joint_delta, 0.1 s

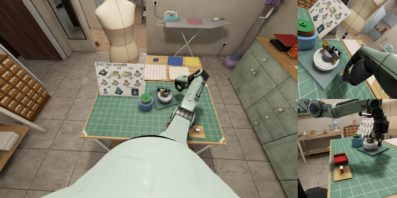R joints 27 45 51 33 -80 -63, 750 -213 1003, -2 1 -100, 82 58 -1, 7, tips 19 38 148, 21 74 150, 8 54 76, -14 52 67. Torso joints 780. Camera 102 3 1750, 58 3 -81, 5 -100 0

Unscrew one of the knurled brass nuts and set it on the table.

R505483445492602513493t502512497i502487496m500500500r500500500
